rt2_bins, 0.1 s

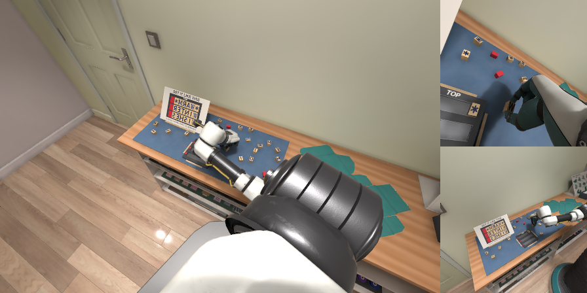R 362 -448 70, -1 0 -100, 4 -100 0, 7, tips 15 32 124, 16 64 125, 7 44 64, -10 41 57, -22 41 52. Base. Head -47 52. Camera 45 -59 726, 41 -45 -79, -73 -68 0

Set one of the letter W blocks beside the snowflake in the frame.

0 142 134 126 128 128 138 255 128 128 128 128 128 128 128 128 128 128 128 128 128 128 128 128 128 128 128 128
